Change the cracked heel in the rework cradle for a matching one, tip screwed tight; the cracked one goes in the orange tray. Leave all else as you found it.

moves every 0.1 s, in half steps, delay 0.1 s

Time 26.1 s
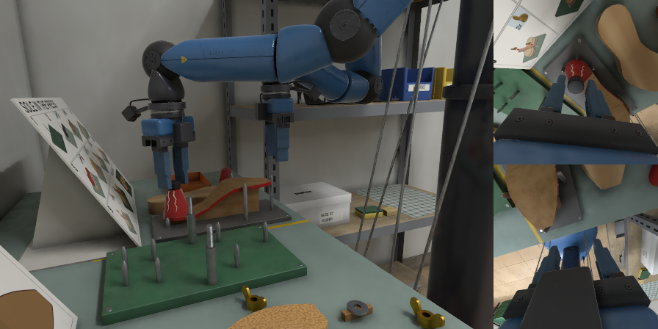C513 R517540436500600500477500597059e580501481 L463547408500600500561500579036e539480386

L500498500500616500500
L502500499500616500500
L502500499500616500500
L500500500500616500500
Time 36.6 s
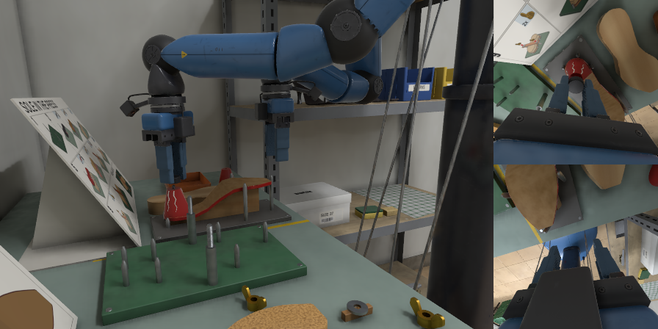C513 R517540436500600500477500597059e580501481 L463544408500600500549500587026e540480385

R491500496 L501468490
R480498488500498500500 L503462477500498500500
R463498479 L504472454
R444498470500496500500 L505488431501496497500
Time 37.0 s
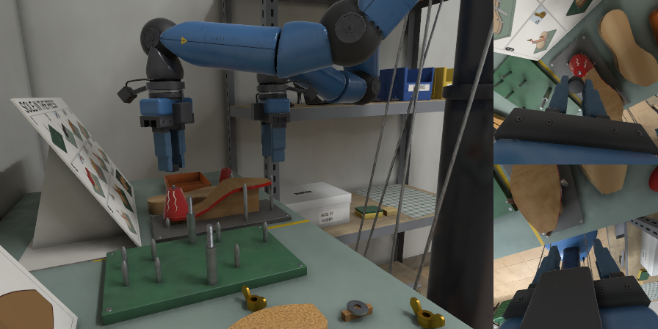C513 R513540434500600500476500597059e578501479 L463537404499600500548500588026e541481384

R424498458500494500500 L507498411501494497500
R407496449500494500500 L508500397500494500500
R399494447500494500500 L512502390500494500500
R398494445500492500500 L510500391500494500500
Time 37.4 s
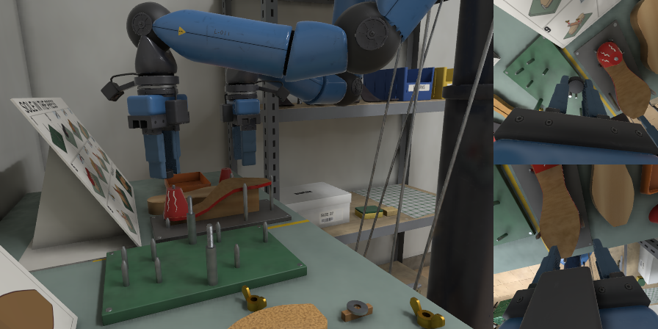C513 R495539424500600500472500596059e563501468 L465536383500600500544499590026e544485376

R401494446498492501500 L512498395498496501500
R405496450498494501500 L511498397497496499500
R419496458499494503500 L508500413499496498500
R436496467501494502500 L507500432500496500500
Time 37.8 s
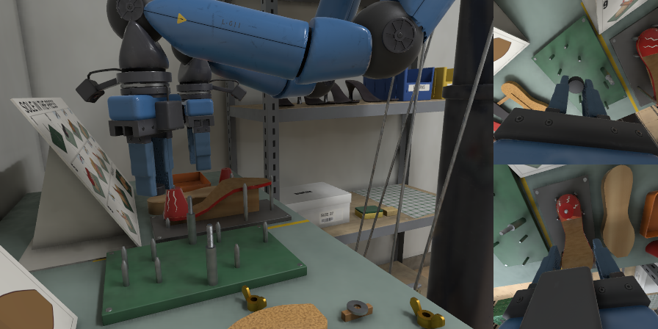C513 R473538413501600500467500594059e542495456 L467536360500600500541500591026e546487367

R458498478 L506500453
R474498487 L503500473498498501500
R490498494 L501498490
hold
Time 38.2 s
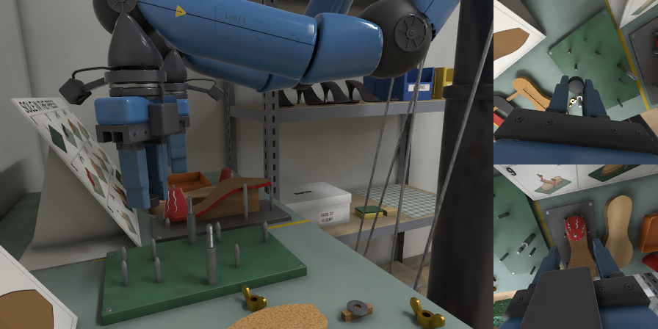C513 R465538408500600501465500594059e532490450 L468536351500600500539500592026e547487362

hold
hold
R500510500
R500524500
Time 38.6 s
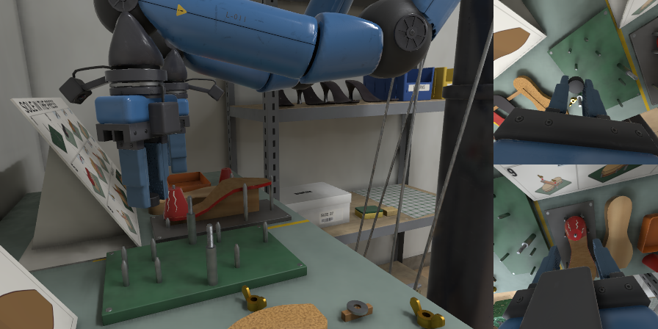C513 R465538408500600500465500594059e532490450 L468536351500600500539500592026e547487362

R500540500
R498552501498498501500
R498558501
R498556501500500500500
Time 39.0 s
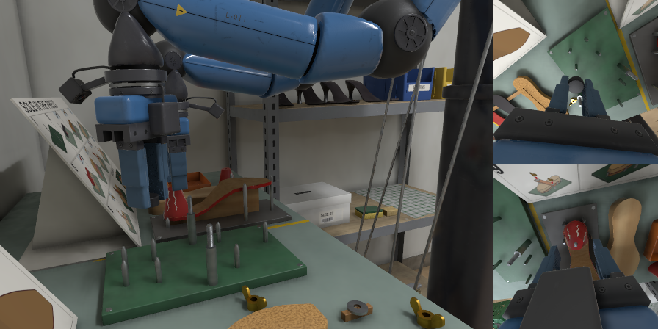C513 R464548408500600500464500593059e533490450 L468536351500600500539500592026e547487362

R500542500
R499528498
hold
R500502500
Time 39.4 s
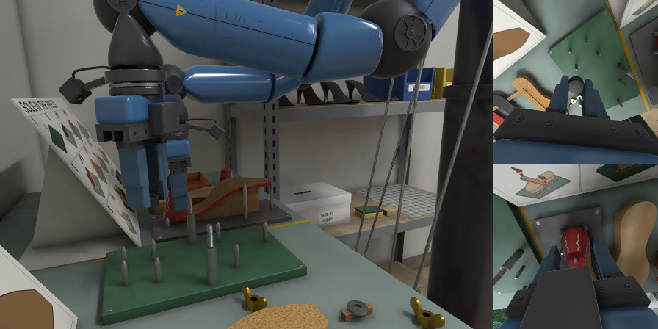C513 R464557408500600500464500593059e532489450 L468536351500600500539500592026e547487362

R501498502500500500471
hold
R500500500
hold
hold
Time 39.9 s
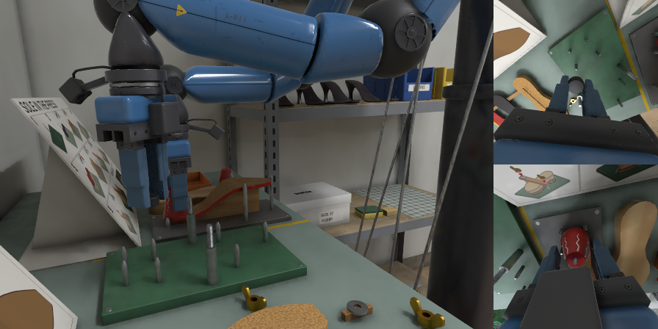C513 R464557408500600500464500593059e532489450 L468536351500600500539500592026e547487362

hold
hold
hold
R500486500
R500474500
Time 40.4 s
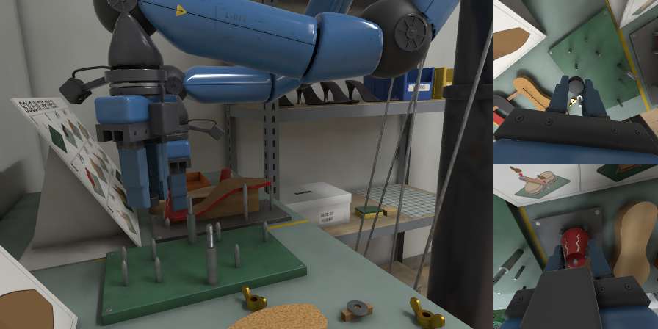C513 R464557408500600500464500593043e532489450 L468536351500600500539500592026e547487362

R502458499
R502446499
R500442500
R501444502
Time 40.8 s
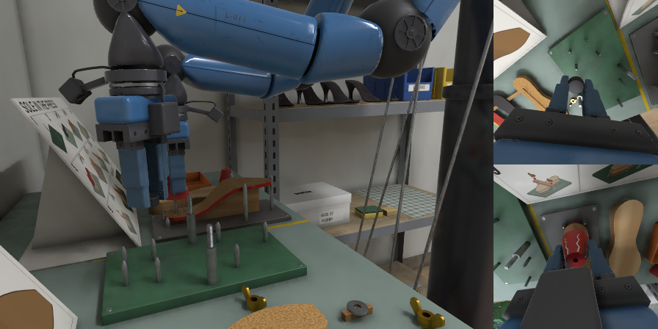C513 R464546408500600500464500593043e532490450 L468536351500600500539500592026e547487362

R501454502
R500470500
R500486500
R500494500
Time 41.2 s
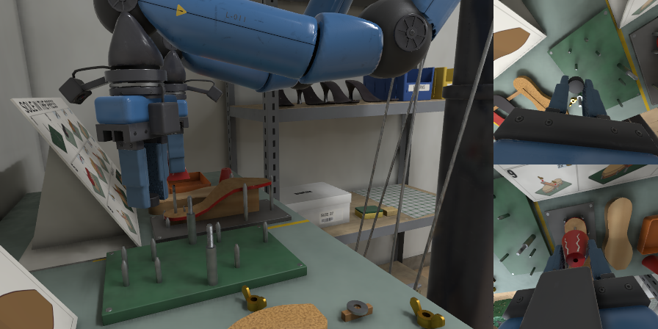C513 R464538408500600500464500593043e532489450 L468536351500600500539500592026e547487362

hold
hold
R500500509
R499500523
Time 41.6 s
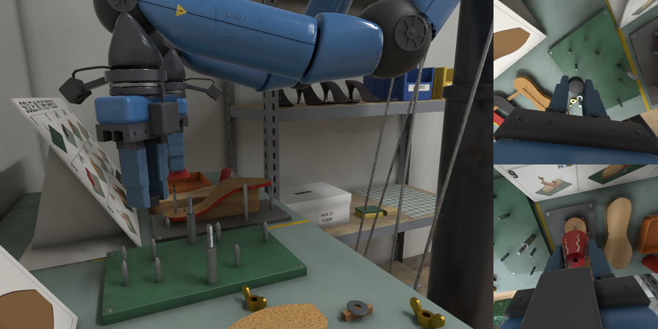C513 R464538409500600500464500593043e532489450 L468536351500600500539500592026e547487362

R499500547
R498500570
R497500593500502500500
R495500610
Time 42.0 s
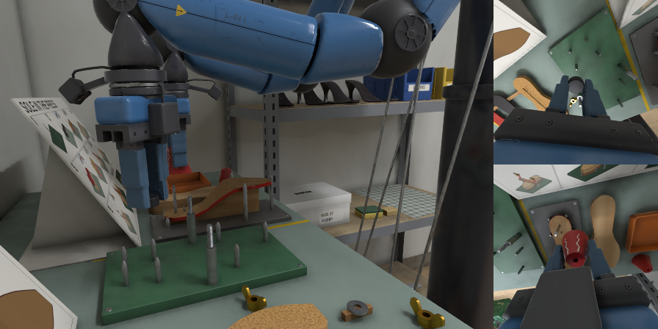C513 R464538421500600500464500593043e534492455 L468536351500600500539500592026e547487362

R496500619500502500500
R497498621
R496498619
R496502615503502501500
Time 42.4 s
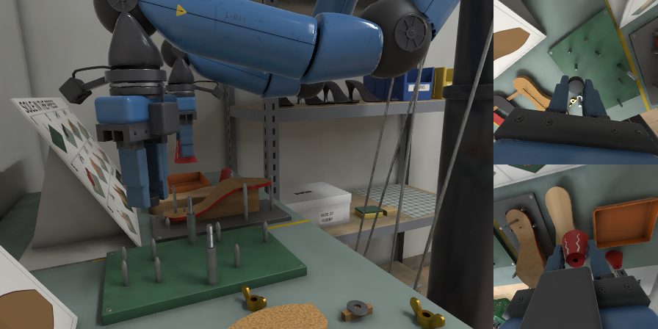C513 R463538447500600499465501594043e538495465 L468536351500600500539500592026e547487362

R496512603
R495524585500502500500
R497542559
R499554535
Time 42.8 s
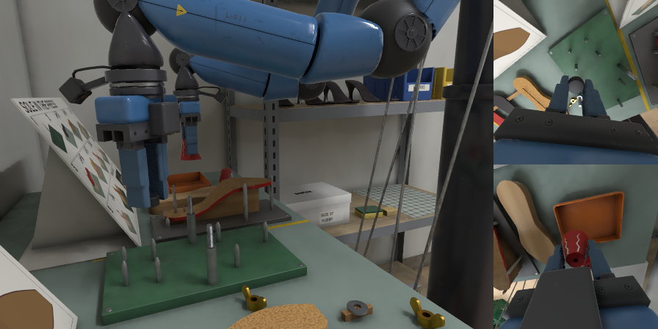C513 R462542469500600499467501594043e540496472 L468536351500600500539500592026e547487362

R499546514503500501500
R500528504
R502512499
R502504499
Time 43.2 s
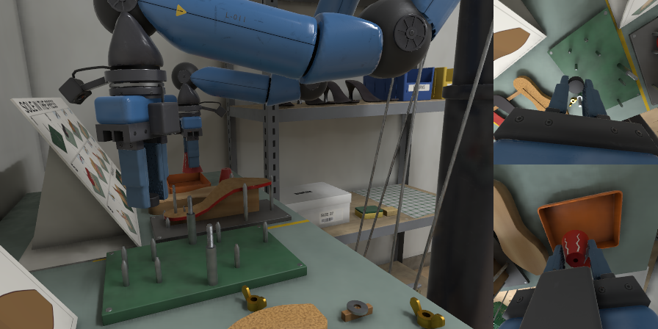C513 R462550472500600500467500594043e542497473 L468536351500600500539500592026e547487362

hold
hold
R500508500
R501520497
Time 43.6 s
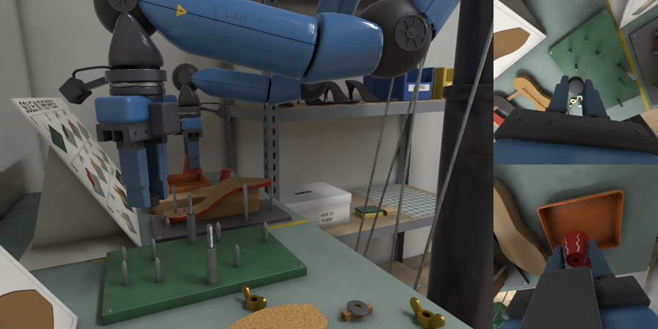C513 R462551472500600500467500594043e542497473 L468536351500600500539500592026e547487362

R501532497
R501542497
R499538498
R500528500
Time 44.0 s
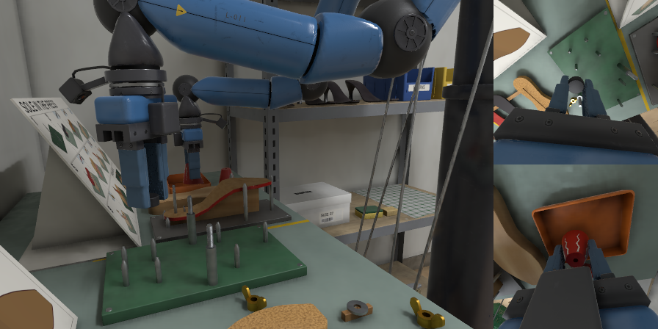C513 R462559471500600500467500594043e542497473 L468536351500600500539500592026e547487362

R500520500
R502516499500500500513
hold
hold
